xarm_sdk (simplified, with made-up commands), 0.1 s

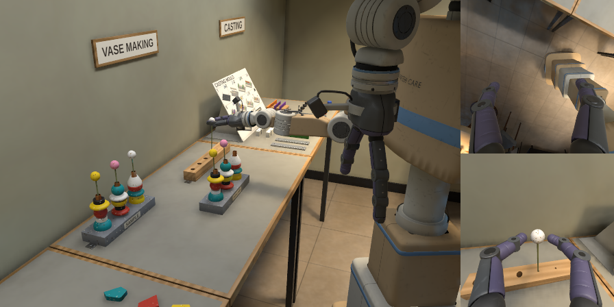R 555 -581 181, 80 -57 -20, -58 -82 0, 34, tips 0 -26 146, 0 25 147. L 324 368 371, 0 0 -100, 0 -100 0, 126, tips 0 75 146, 0 -74 147. Base. Camera 533 889 640, -3 -93 -38, -100 3 -1
right.set_servo_cartesian([554.6, -580.7, 180.7, -179.9, -78.3, -35.3])
right.set_gripper_position(231)
right.move_thumb(0.0, -25.8, 146.1)
right.move_index(0.0, 25.1, 146.6)
left.set_servo_cartesian([324.1, 367.7, 370.6, 179.9, 0.1, 0.1])
left.set_gripper_position(850)
left.move_thumb(0.0, 74.6, 146.0)
left.move_index(0.0, -74.1, 146.5)
base.move(0.0, 0.0, 0.0)

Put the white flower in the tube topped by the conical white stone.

right.set_servo_cartesian([557.3, -583.6, 180.7, -179.8, -78.2, -35.5])
right.move_thumb(0.0, -25.7, 146.1)
right.move_index(0.0, 25.9, 146.5)
left.set_servo_cartesian([323.9, 367.7, 370.7, 179.9, 0.2, 0.1])
base.move(0.0, -0.1, 0.0)
